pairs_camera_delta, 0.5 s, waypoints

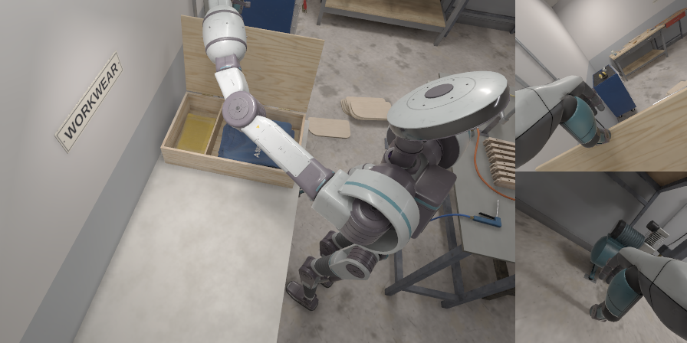R 305 159 2025, -25 49 84, -93 -36 -8, 64, tips 21 16 153, 30 100 155, 5 101 155. L -89 -651 1329, 0 30 95, -19 94 -30, 45, tips 21 -26 153, 30 -91 155, 6 -90 155. Base. Camera 2146, 6 -54 -84

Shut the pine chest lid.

R: position x=+0 y=+0 z=+0 thumb thumb_x=+0 thumb_y=+0 thumb_z=+0 index index_x=+0 index_y=+0 index_z=+0 middle middle_x=+0 middle_y=+0 middle_z=+0 | L: position x=-1 y=+10 z=+10 rotation rx=+0.0 ry=+0.1 rz=+0.0 grip=-7 thumb thumb_x=+0 thumb_y=-3 thumb_z=+0 index index_x=+0 index_y=+3 index_z=-1 middle middle_x=+0 middle_y=+3 middle_z=-1 | base forward=+0 left=+0 turn_left=+0.0
